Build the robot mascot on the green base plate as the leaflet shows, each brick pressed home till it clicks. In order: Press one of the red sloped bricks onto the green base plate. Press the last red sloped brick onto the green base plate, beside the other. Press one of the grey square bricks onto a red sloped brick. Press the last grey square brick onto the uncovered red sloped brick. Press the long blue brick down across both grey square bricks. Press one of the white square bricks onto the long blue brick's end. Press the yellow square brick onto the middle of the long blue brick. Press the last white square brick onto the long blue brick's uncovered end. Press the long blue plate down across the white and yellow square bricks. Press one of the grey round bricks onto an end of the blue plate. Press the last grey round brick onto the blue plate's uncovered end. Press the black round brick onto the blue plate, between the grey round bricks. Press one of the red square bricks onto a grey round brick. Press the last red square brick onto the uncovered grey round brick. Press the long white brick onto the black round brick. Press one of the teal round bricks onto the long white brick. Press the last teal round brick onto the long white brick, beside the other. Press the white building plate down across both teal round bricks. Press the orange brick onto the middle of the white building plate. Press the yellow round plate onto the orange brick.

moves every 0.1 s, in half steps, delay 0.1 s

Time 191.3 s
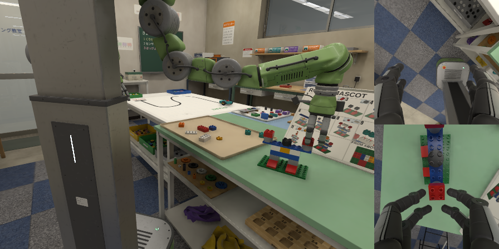C517 R606558403500600500559500581042t518471646i518529646m482520644r482479644e533506425 L393551547500600500596500473126t518574647i518426647m482426647r482574647e380515475

R484460511500496500500m500504501r500496501
R463456536500480500500m500502500
R439462562500462500500m500502500
R419472582500444500500r500499500
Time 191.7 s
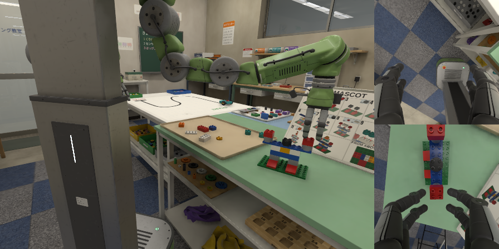C517 R601550409501600500551500586042t518472647i518529647m482528646r482472646e526505429 L393551547500600500596500473126t518574647i518426647m482426647r482574647e380515475

R409482592500432502500
R402494598501428504500
R401504596501428504500
R400520590500426502500e405526534
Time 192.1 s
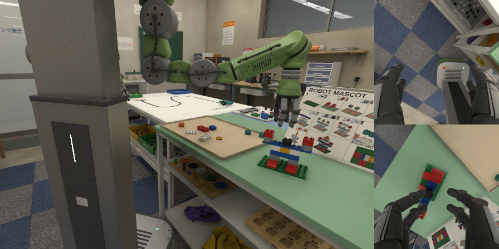C517 R582547428501600500506500600042t518472647i518529647m482529646r482472646e505507438 L393551547500600500596500473126t518574647i518426647m482426647r482574647e380515475

R401538586500426502500
R402554581501426504500
R408562578501428504500
R416574570501430504500
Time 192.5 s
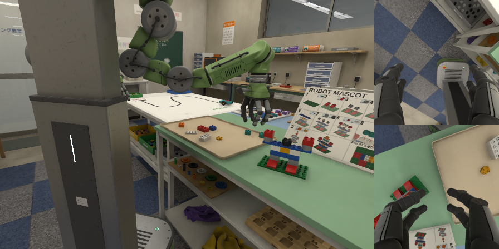C517 R564554443502600500461501592042t518472647i518529647m482529646r482472646e490513442 L393551547500600500596500473126t518574647i518426647m482426647r482574647e381515475

R427578562500436502500
R441572549500452502500
R452562536502470502500
R464548524502486502500
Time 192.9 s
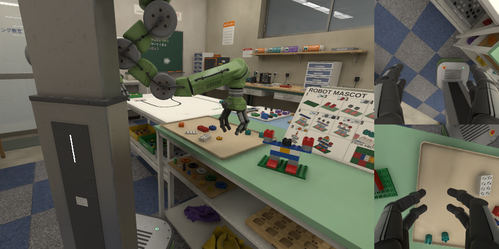C517 R549569457500600499425501566042t518472647i518529647m482529646r482472646e475520442 L392551547500600500596500473126t518574647i518426647m482426647r482574647e381515476

R474536513
R487520505
hold
hold
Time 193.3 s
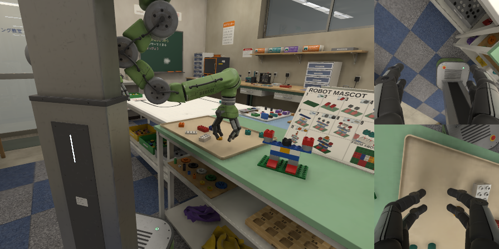C517 R543577460500600500421500561042t518472647i518529647m482529646r482472646e470524441 L393551547500600500596500473126t518574647i518426647m482426647r482574647e381515476

R500498500
Re500520500
R500490500e500510500 L500490498e500490500
R500476498e500492500 L500476498e500476500
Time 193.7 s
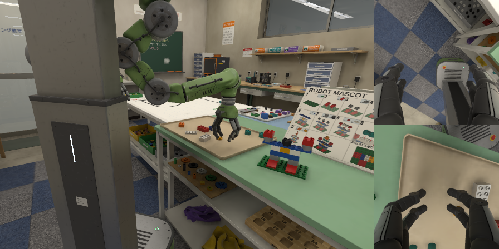C517 R543577460500600500421500561042t518472647i518529647m482529646r482472646e470524441 L393551547500600500596500473126t518574647i518426647m482426647r482574647e381515476

R500458498e500472500 L500460500e500462502
R500454498e500462500 L500456498e500458502
R498460498e500462500 L500458498e500462500
R498464500e500464500 L498462498e500464500
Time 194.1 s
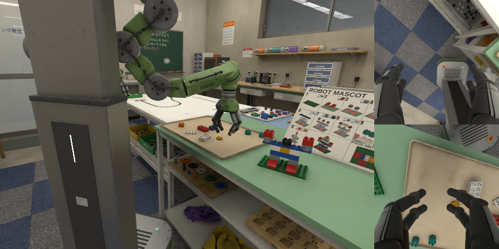C517 R543569460500600500421500561042t518472647i518529647m482529646r482472646e470520441 L393543547500600500596500473126t518574647i518426647m482426647r482574647e381508476

R500464500e500464500 L498464500e500464500
R500464500e500464500 L498464498e500464500
R500464498e498464500 L500464498e500466500
R500464498e498466500 L500464498e500466500
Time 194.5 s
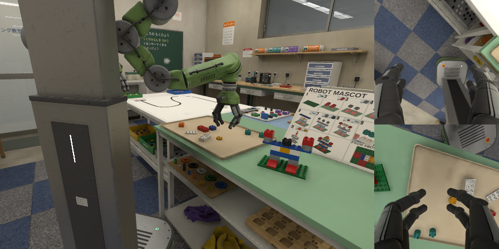C517 R543561460500600500421500561042t518472647i518529647m482529646r482472646e470512441 L393535547500600500596500473126t518574647i518426647m482426647r482574647e381500476

R500468498e498468500 L500468498e500468500
R500480498e496472499 L500480498e500476498
R498492498 Le500490500
hold
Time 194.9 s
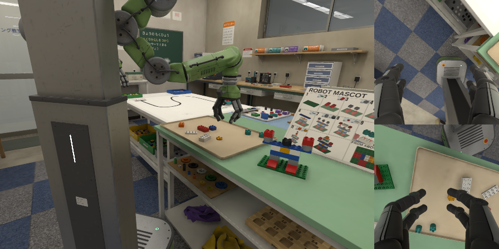C517 R543556460500600500421500561042t518472647i518529647m482529646r482472646e470505441 L393530547500600500596500473126t518574647i518426647m482426647r482574647e381494476

Re498500498 Le500500500
hold
hold
hold
Re502518502 Le500498500
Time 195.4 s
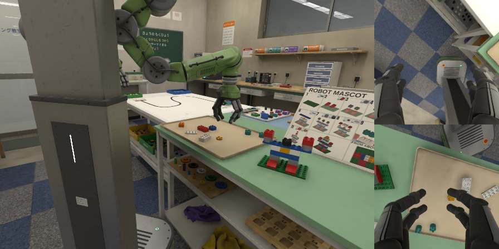C517 R543556460500600500421500561042t518472647i518529647m482529646r482472646e470505441 L393530547500600500596500473126t518574647i518426647m482426647r482574647e381494475

Re504528501
Re506530501 Le500500500
R498504509
R497514523
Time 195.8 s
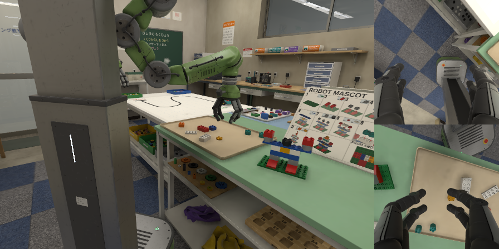C517 R543556460500600500421500561042t518472647i518529647m482529646r482472646e470509441 L393530547500600500596500473126t518574647i518426647m482426647r482574647e380494475

R485526536
R469534547
R453540550500498498500
R439540549e468528476 Le500498500
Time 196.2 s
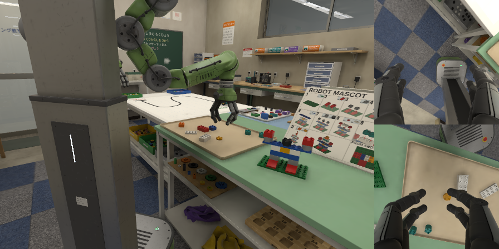C517 R540561467500600500421500561042t518472647i518529647m482529646r482472646e470512440 L393530547500600500596500473126t518574647i518426647m482426647r482574647e380494475

R435536540e468526474
R441530531e472516473
R453524522e479510478 Le500500502
R464518516
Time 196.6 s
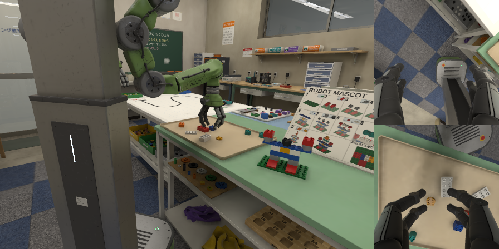C517 R528569476501600499420501560042t518472647i518529647m482529646r482472646e464517435 L393530547500600500596500473126t518574647i518426647m482426647r482574647e381494476

R478512511
hold
R498500500
hold
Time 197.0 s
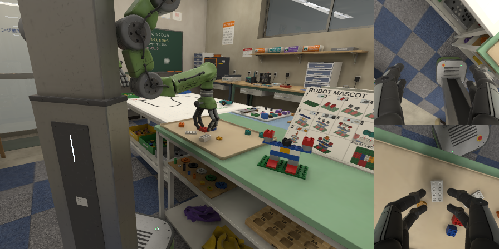C517 R522572479501600500420501560042t518472647i518529647m482529646r482472646e462518432 L393530547500600500596500473126t518574647i518426647m482426647r482574647e380494475

hold
R502522502e502494502
R505544505
R503550505
R500544502t500503500i500497500m500498500r500502500
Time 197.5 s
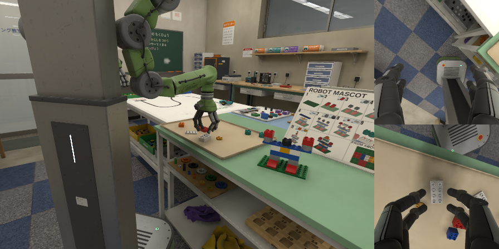C517 R523576480500600500420500560042t518472647i518529647m482529646r482472646e462518432 L393530547500600500596500473126t518574647i518426647m482426647r482574647e381494475

R500532500t500505500i500495500m500492500r500508500
R500520498t500505500i500495500m500490500r500506500
R500510498t500505500i500495500m500496500
Rt500505500i500495500r500504500
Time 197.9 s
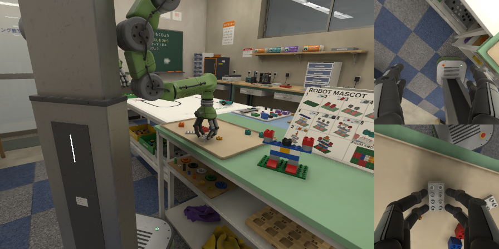C517 R523584480500600500420500560033t518476647i518525647m482523646r482477646e463519433 L393530547500600500596500473126t518574647i518426647m482426647r482574647e381494475

Rt500501500i500499500m500499500r500501500
R498500498500500502500t500508497i500487495m500485495r500513496
Rt500517493i500475489m500473489r500524490
Rt500520491i500471487m500470486r500528487
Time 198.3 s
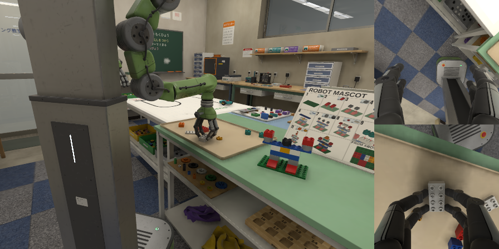C517 R523584480500600500420500560027t518479646i518522646m482521646r482478646e463519433 L393530547500600500596500473126t518574647i518426647m482426647r482574647e381494475

R500496498t500521491i500470487m500469486r500531486
R500482498t500522490i500468485m500467484r500533484
R504462497500502500500t500523490m500466484
R512440487500514500500i500467485
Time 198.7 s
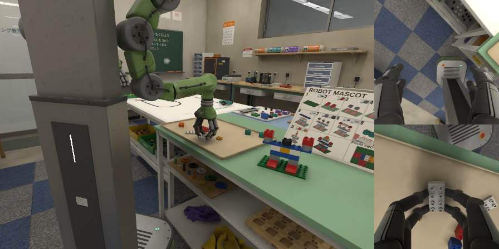C517 R523582480500600500420500561025t518480646i518521645m482520645r482479646e463519433 L393530547500600500596500473126t518574647i518426647m482426647r482574647e381494475

R525426474500526500500
R549426449500540500500r500533484
R571434426500552500500
R582442412498558500500
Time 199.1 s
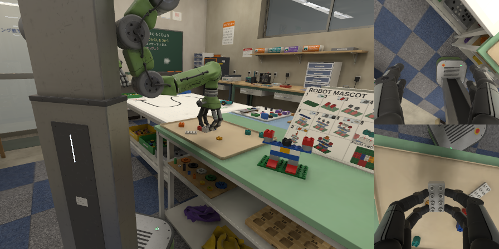C517 R529569475500600501432500573025t518480646i518521646m482520646r482479646e463517435 L393530547500600500596500473126t518574647i518426647m482426647r482574647e381494475

R585446407498560500500
R585448405498560500500
R584448403498560500500
R584450403498560500500
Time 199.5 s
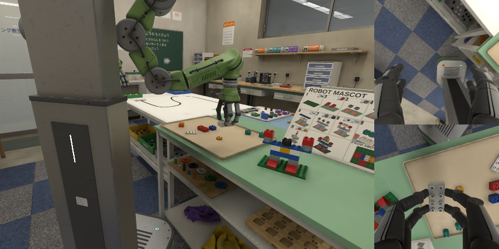C517 R548556454500600501473499596025t518480646i518521646m482520646r482479646e477513442 L393530547500600500596500473126t518574647i518426647m482426647r482574647e380494475

R586454403498560500500e591470494
R590460404498560498500e595468485
R593468405498560498500e595466476
R590486414498558498500e594476472
